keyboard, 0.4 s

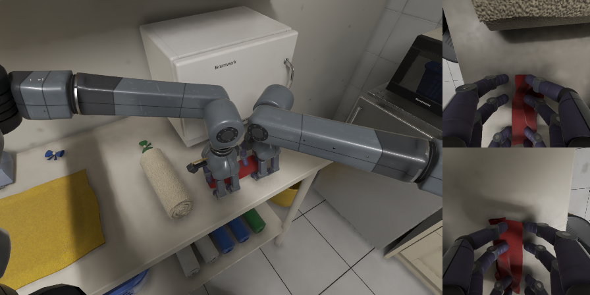R 114 592 468, -5 99 9, 46 10 -88, 30, tips 22 -25 176, 22 24 175, -22 24 175, -22 -26 176. L -7 592 401, -4 100 9, -45 -10 89, 30, tips 22 26 176, 22 -24 175, -22 -24 175, -22 26 176. Head 14 47. Camera 611, 0 73 68, 100 0 0

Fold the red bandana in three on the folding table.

R> x11 thumb 0 7 0 index 0 -6 0 middle 0 -6 0 ring 0 7 0 L> x11 thumb 0 -8 0 index 0 7 0 middle 0 6 0 ring 0 -7 0
